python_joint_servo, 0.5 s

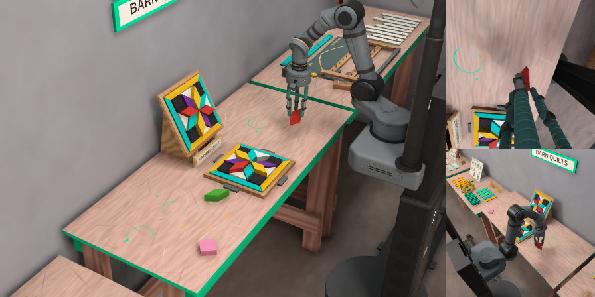R joints 31 -32 14 126 -13 46 26, 477 -75 120, 0 -1 -100, -58 -81 0, 44. Torso joints 765. Base. Camera -423 1917 1377, 44 -70 -55, -85 -53 0
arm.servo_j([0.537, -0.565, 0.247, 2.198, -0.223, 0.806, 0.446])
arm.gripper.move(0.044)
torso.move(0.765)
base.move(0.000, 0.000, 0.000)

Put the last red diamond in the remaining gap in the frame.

arm.servo_j([0.312, -0.668, 0.277, 2.145, -0.213, 0.836, 0.892])
arm.gripper.move(0.038)
